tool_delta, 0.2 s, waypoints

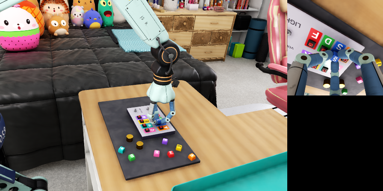R 84 471 672, 2 100 -3, 34 -3 -94, 13, tips 0 -13 145, 13 7 144, -14 7 145. Base. Camera 517, 3 49 87, 100 -7 0

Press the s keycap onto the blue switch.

R499501501500499500487t500509496i486492493m514492493 B500500500
